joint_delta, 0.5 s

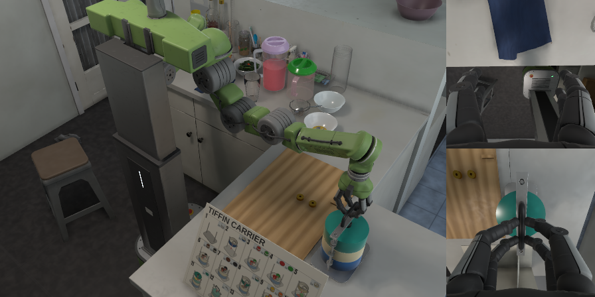R joints 94 45 47 21 122 148 114, 47 -780 243, 3 0 -100, 4 -100 0, 5, tips 18 -8 147, 18 13 146, -18 11 146, -18 -10 146. L joints 10 -25 88 54 71 -161 151, 459 263 151, 0 0 -100, 0 -100 0, 126, tips 18 74 147, 18 -74 147, -18 -74 147, -18 74 147. Torso joints 704. Base. Camera -818 -1088 1253, 54 52 -66, 66 -75 -5

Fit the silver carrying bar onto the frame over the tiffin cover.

R500488487519510488510495t500525486i500463477m500464478r500533479 B500500500
